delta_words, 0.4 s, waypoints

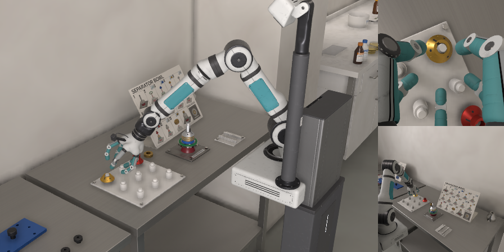R -281 1040 1782, -57 82 1, 32 21 93, 70, tips 0 -43 146, 41 -13 147, 26 35 146, -26 35 146, -41 -13 146. Base. Camera 2007, 0 44 90, 100 -1 0

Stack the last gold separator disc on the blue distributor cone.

R left 40 down 34 tipright 26 open 1t500499500i500500500m500500500r500500500l500500500 B500500500
